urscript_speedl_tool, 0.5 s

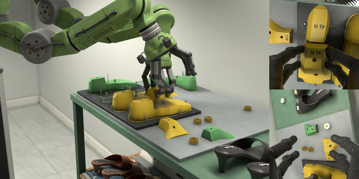R 131 272 990, 52 85 -6, -80 47 -36, 67, tips 18 -41 147, 18 41 146, -18 41 147, -18 -41 147. L 79 364 1161, -3 100 -3, -59 1 81, 38, tips 19 29 146, 18 -25 146, -18 -34 146, -18 31 146. Base. Camera 474, 0 29 96, 100 0 0

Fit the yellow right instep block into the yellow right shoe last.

speedl(in_tool([0.000, 0.000, 0.000, 0.00, 0.00, 0.00]), a=5) # right
rq_move(121) # right
set_thumb([0.000, 0.000, 0.000]) # right
set_index([0.000, 0.000, 0.000]) # right
set_middle([0.000, 0.000, 0.000]) # right
set_ring([0.000, 0.000, 0.000]) # right
speedl(in_tool([-0.001, 0.001, 0.025, 0.00, 0.00, 0.00]), a=5) # left
rq_move(208) # left
set_thumb([0.000, 0.000, 0.000]) # left
set_index([0.000, 0.000, 0.000]) # left
set_middle([0.000, 0.000, 0.000]) # left
set_ring([0.000, 0.000, 0.000]) # left
set_base([0.000, 0.000, 0.000])
